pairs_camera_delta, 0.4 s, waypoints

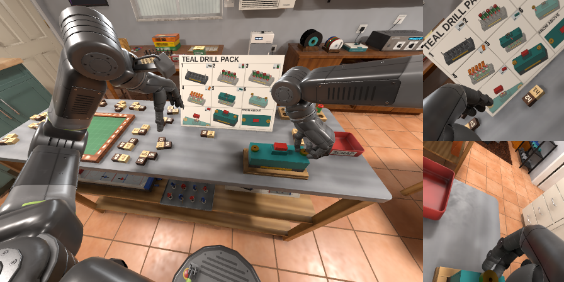R 295 32 444, 4 68 73, 86 34 -37, 19, tips 15 28 124, 24 62 126, 6 62 126, -10 40 66, -21 39 59. L -120 -77 416, 4 69 73, -31 70 -64, 96, tips 15 12 123, 21 -106 124, 4 -106 125, -13 -107 122, -28 -104 102. Base. Head 18 40. Camera 414, -4 -68 -73

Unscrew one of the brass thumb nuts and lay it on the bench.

R: position x=+0 y=+0 z=+0 rotation rx=-0.8 ry=-21.3 rz=-22.4 grip=-18 thumb thumb_x=+1 thumb_y=+16 thumb_z=-5 index index_x=-2 index_y=-7 index_z=-3 middle middle_x=+0 middle_y=-8 middle_z=-4 ring ring_x=+0 ring_y=+1 ring_z=-2 little little_x=+0 little_y=+0 little_z=-3 | L: position x=+0 y=+0 z=+0 thumb thumb_x=+0 thumb_y=+0 thumb_z=+0 middle middle_x=+0 middle_y=+0 middle_z=+0
